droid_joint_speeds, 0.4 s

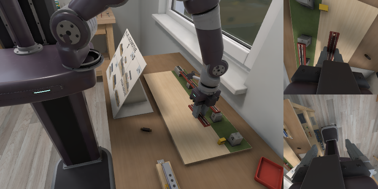R joints -23 2 8 115 0 55 23, 343 -67 384, 0 0 -100, 0 -100 0, 94. L joints 76 49 24 83 0 25 -71, 167 600 85, 0 -1 -100, 8 -100 1, 25. Torso joints 802. Base. Camera 575 257 576, -75 19 -64, 24 97 1

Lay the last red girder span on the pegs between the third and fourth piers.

[0.00, 0.00, 0.00, 0.00, 0.00, 0.00, -0.01, 0.00, -0.06, 0.67, -0.48, -0.94, 0.11, 0.74, -0.16, 0.84, 0.000, 0.000, 0.000, 0.000]
